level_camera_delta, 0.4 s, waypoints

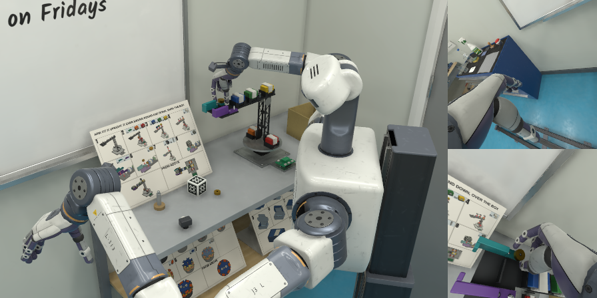R -2 746 1736, 0 100 0, -52 0 86, 7, tips 0 31 125, 31 61 126, 6 45 70, -10 41 62, -21 41 56. L -332 707 813, 0 100 0, 98 0 -19, 96, tips 15 12 123, 21 -106 124, 4 -106 125, -13 -107 122, -28 -104 102. Base. Camera 1039, 1 48 87, 100 -1 0

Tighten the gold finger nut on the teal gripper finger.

R500500500500500500493t512511500i492487497m500500499r500500500l500500499
